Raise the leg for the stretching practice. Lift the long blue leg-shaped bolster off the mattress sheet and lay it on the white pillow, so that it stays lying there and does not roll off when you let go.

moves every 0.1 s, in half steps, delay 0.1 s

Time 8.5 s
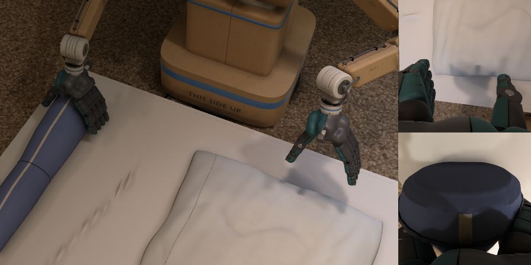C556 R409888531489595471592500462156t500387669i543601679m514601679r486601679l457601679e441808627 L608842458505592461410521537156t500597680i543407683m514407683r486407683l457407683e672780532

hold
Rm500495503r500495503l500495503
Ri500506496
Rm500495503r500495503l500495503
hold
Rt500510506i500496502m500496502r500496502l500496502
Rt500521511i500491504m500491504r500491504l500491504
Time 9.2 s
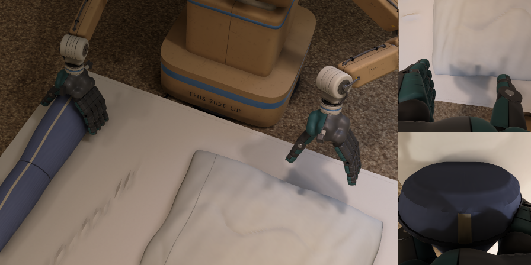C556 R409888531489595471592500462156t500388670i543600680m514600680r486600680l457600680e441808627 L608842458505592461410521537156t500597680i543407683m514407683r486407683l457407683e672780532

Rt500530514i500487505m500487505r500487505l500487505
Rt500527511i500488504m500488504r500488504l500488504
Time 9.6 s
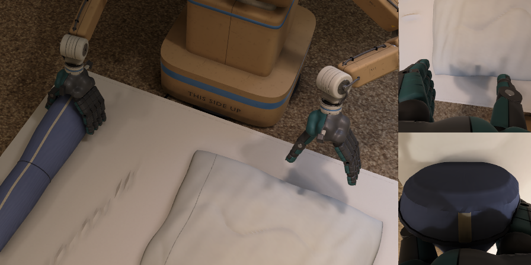C556 R409888531488595472592500462153t500409681i543588684m514588684r486588684l457588684e441808627 L608842458505592461410521537156t500597680i543407683m514407683r486407683l457407683e672780532

Rt500530510i500482503m500482503r500482503l500482503
Ri500486502m500486502r500486502l500486502
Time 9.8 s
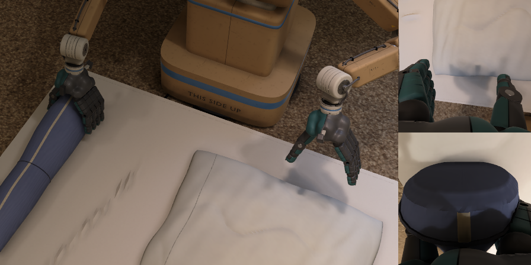C556 R409888531488595472592500461141t500415684i543582685m514582685r486582685l457582685e441808627 L608842458505592461410521537156t500597680i543407683m514407683r486407683l457407683e672780532

Rt500525506
Rt500524505
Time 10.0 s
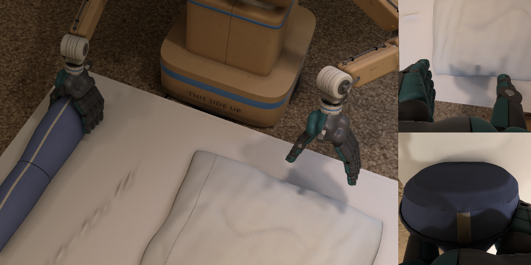C556 R409888531488595472592500461136t500418685i543580685m514580685r486580685l457580685e441808627 L608842458505592461410521537156t500597680i543407683m514407683r486407683l457407683e672780532

R497500501497500501500i500489502m500489502r500489502l500489502
R500488500493500501500t500523504
R503472499490498504500i500489502m500489502r500489502l500489502
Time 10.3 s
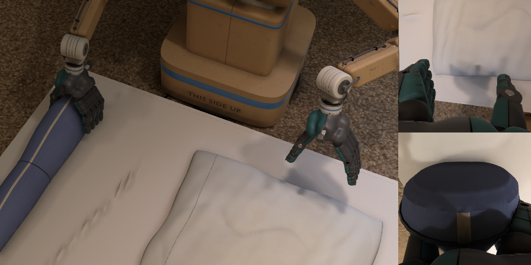C556 R409888531488595471592500461134t500420686i543579685m514579685r486579685l457579685e441808628 L608842458505592461410521537156t500597680i543407683m514407683r486407683l457407683e672780532

R505450498484498507500
R508430497482498508500t500521503l500489501
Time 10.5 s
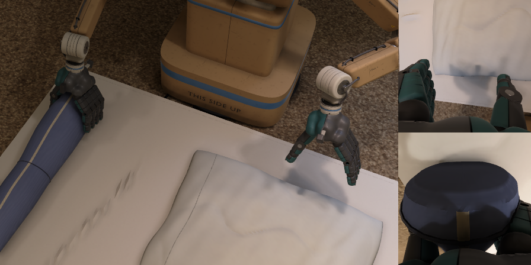C556 R409885531486594468592500462132t500421686i543579685m514579685r486579685l457579685e440806632 L608842458505592461410521537156t500597680i543407683m514407683r486407683l457407683e672780532

R509422499479498509500t500521503i500489501m500489501r500489501
R510420497479498509500t500521503i500489501m500489501r500489501l500489501
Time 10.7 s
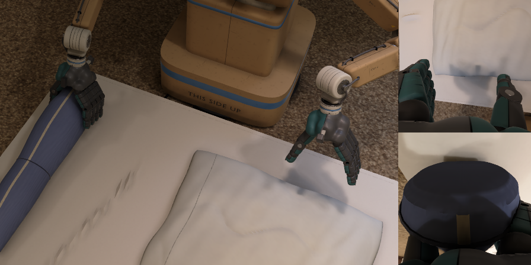C556 R410877530484591462592500462131t500422685i543578685m514578685r486578685l457578685e438802637 L608842458505592461410521537156t500597680i543407683m514407683r486407683l457407683e672780532

R509426499480498507500t500522502i500488501m500488501r500488501l500488501
R508438497480498507500
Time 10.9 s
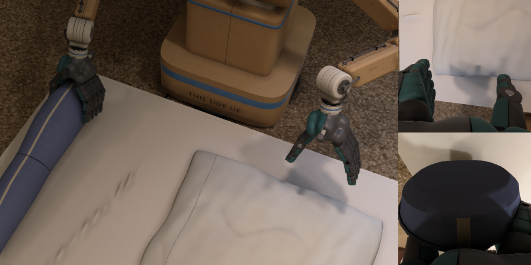C556 R411869530482588457593500462129t500422685i543577684m514577684r486577684l457577684e435798641 L608842458505592461410521537156t500597680i543407683m514407683r486407683l457407683e672780532

R506456500484498507500t500523502i500488501m500488501r500488501l500488501
R504472500490498504500t500523502i500488501m500488501r500488501l500488501
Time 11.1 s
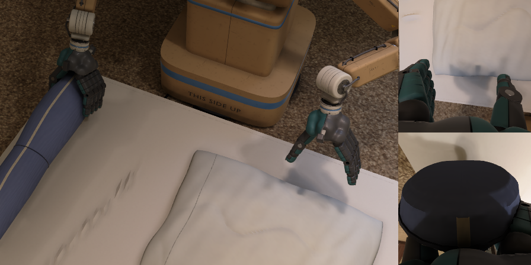C556 R412864530481586452593500463128t500423685i543576684m514576684r486576684l457576684e434795644 L608842458505592461410521537156t500597680i543407683m514407683r486407683l457407683e672780532

Rt500523502i500487501m500487501r500487501l500487501
Rt500524501
